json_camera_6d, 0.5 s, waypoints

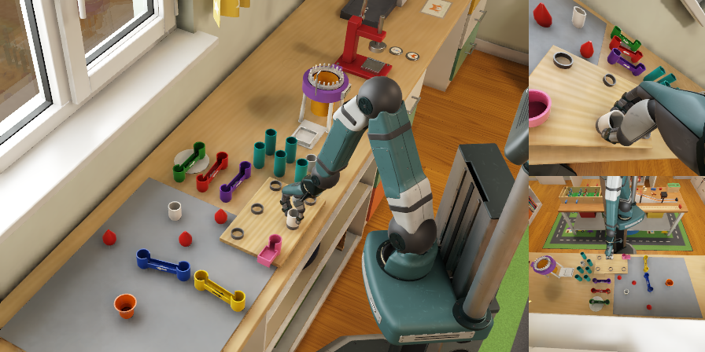R 83 115 2051, 0 81 59, -58 -48 66, 30, tips 16 21 124, 21 66 125, 4 66 125. Base. Camera 1573, 5 -72 -70
{"arm": {"position": [0.083, 0.115, 2.051], "rotation": [-0.814, 0.338, -0.473, -0.581, -0.480, 0.657], "gripper": 0.030, "thumb": [0.016, 0.021, 0.124], "index": [0.021, 0.066, 0.125], "middle": [0.004, 0.066, 0.125]}, "base": [0.000, 0.000, 0.000]}

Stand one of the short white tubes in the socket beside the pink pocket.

{"arm": {"position": [0.080, 0.099, 2.042], "rotation": [-0.814, 0.338, -0.473, -0.581, -0.478, 0.658], "gripper": 0.067, "thumb": [0.016, 0.000, 0.124], "index": [0.021, 0.091, 0.125], "middle": [0.004, 0.089, 0.125]}, "base": [0.001, 0.000, 0.000]}
